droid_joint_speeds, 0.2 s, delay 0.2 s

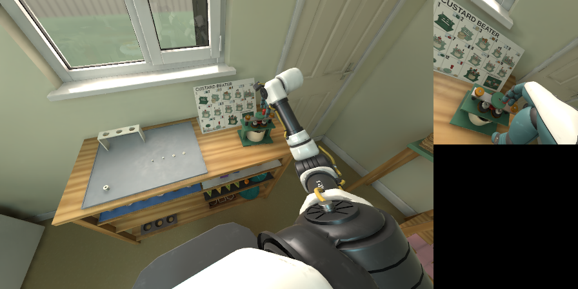R joints 29 46 97 29 -91 26, 510 -512 1120, 1 -2 -100, 90 -44 2, 60, tips 15 9 124, 23 84 126, 6 85 125, -10 40 66, -21 39 59. Torso joints 441. Base. Head -25 48. Camera 63 -39 1542, 60 -28 -74, -42 -91 0

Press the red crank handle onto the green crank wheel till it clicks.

done
